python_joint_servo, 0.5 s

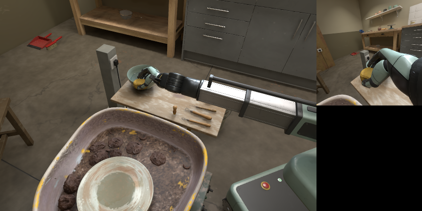R joints -47 91 138 138 134 38 -79, 693 591 173, 40 60 -69, 91 -33 24, 45, tips 16 16 125, 21 76 125, 4 77 125, -13 72 122. Torso joints 345. Camera -78 778 794, 67 -24 -70, -34 -94 0
arm.servo_j([-0.821, 1.590, 0.138, 0.138, 2.335, 0.664, -1.385])
arm.gripper.move(0.045)
arm.move_thumb(0.016, 0.016, 0.125)
arm.move_index(0.021, 0.076, 0.125)
arm.move_middle(0.004, 0.077, 0.125)
arm.move_ring(-0.013, 0.072, 0.122)
torso.move(0.345)

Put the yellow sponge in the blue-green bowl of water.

arm.servo_j([-0.685, 1.593, 0.181, 0.181, 2.326, 0.723, -1.347])
arm.gripper.move(0.030)
arm.move_thumb(0.015, 0.020, 0.125)
arm.move_middle(0.004, 0.074, 0.125)
arm.move_ring(-0.013, 0.070, 0.122)
